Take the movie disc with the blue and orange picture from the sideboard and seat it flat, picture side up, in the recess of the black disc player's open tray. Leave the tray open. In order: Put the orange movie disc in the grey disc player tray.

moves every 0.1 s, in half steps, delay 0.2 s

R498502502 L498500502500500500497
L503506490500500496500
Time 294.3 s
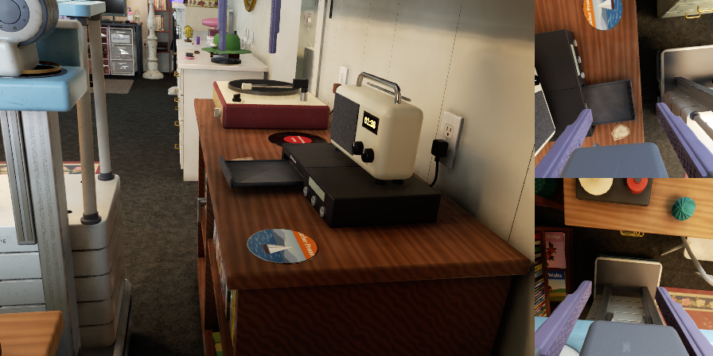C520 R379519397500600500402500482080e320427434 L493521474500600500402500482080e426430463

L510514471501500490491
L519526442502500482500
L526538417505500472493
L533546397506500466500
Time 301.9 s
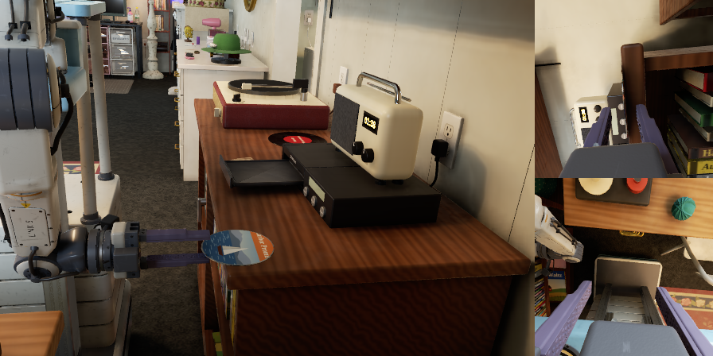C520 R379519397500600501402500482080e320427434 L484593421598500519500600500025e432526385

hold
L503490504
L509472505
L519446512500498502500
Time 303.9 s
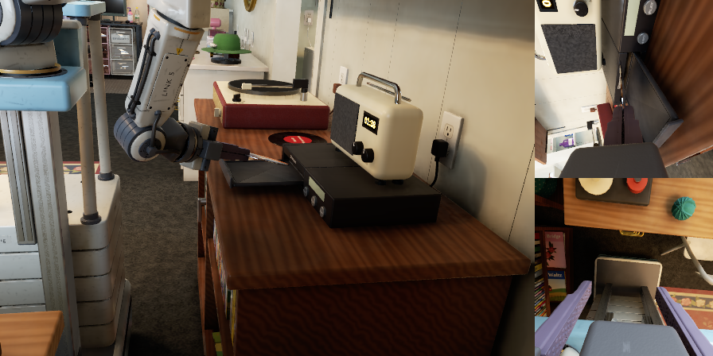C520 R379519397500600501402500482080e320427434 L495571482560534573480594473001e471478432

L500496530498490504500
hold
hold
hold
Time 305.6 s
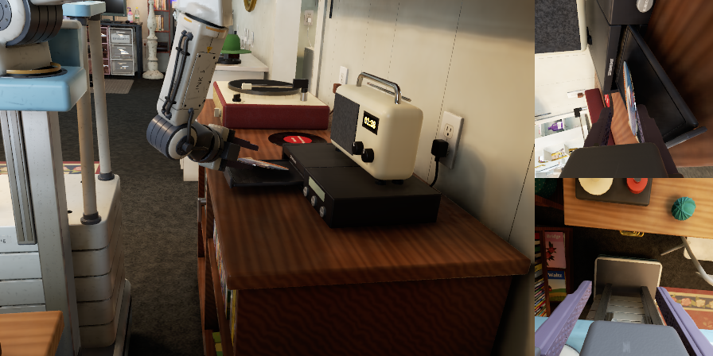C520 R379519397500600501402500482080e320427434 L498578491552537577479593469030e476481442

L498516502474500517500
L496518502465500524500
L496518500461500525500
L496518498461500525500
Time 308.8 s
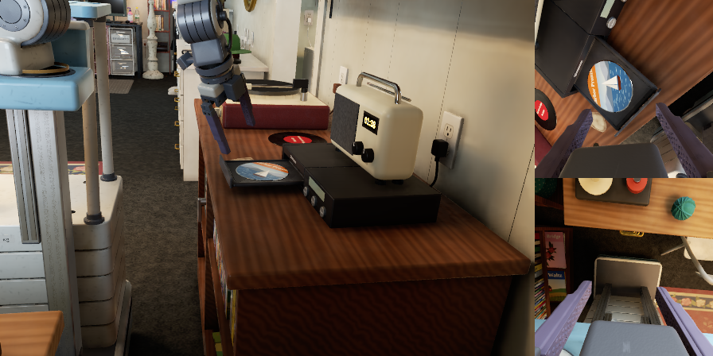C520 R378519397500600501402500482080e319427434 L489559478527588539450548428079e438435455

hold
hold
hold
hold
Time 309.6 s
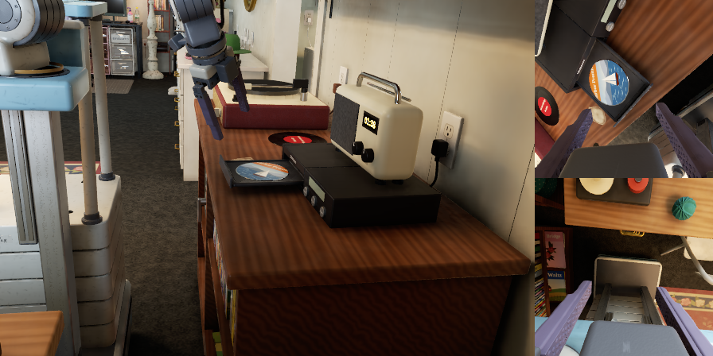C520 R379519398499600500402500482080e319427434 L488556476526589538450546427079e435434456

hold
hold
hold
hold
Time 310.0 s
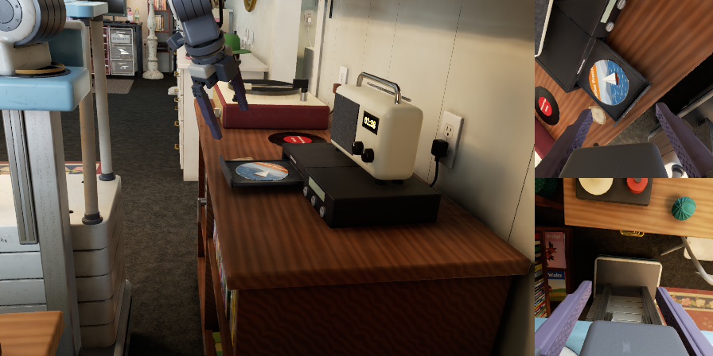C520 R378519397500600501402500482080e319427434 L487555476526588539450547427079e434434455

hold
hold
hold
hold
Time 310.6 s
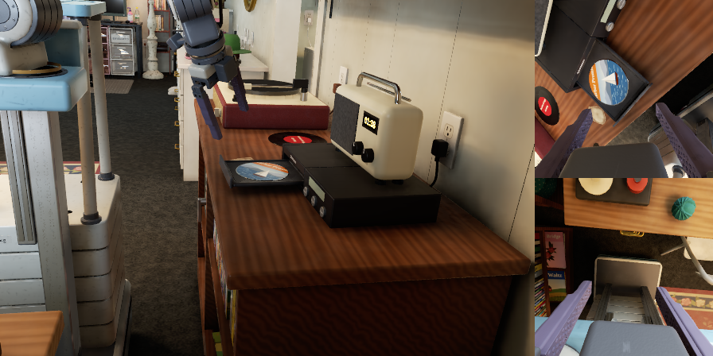C520 R379519397500600500402500482080e320427434 L487556476526589538450546427079e435434456

done
